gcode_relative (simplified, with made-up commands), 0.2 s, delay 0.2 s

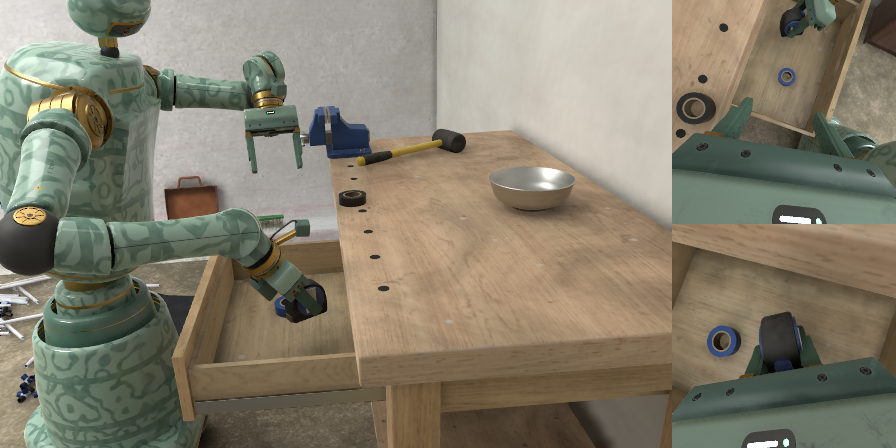R 527 -358 80, 49 28 -82, 50 -86 1, 32. L 476 -93 270, 8 -51 -86, -99 -15 0, 84. Camera 561 -1279 590, 2 93 -36, 100 -5 -6

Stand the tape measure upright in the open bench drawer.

T1 G91 G1 X0.0 Y0.0 Z-16.1 A0.0 B0.0 C0.0 S0.0
